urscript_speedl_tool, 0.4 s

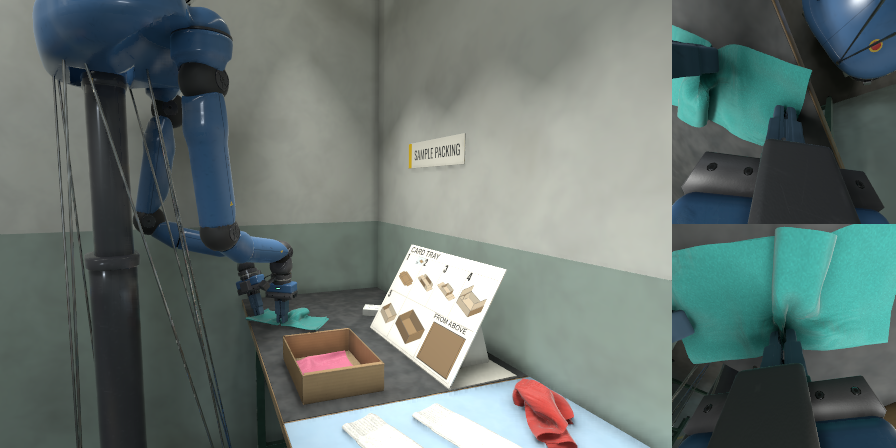R -181 440 1296, 0 100 0, 94 0 -33, 8. L -274 443 1378, 29 93 -21, -89 34 31, 3. Base. Camera 462, 0 10 100, 100 1 0

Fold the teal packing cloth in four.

speedl(in_tool([0.001, 0.005, -0.031, 0.00, 0.00, 0.00]), a=5) # right
rq_move(195) # right
speedl(in_tool([0.000, 0.000, 0.000, 0.00, 0.00, 0.00]), a=5) # left
rq_move(237) # left
set_base([0.000, 0.000, 0.000])
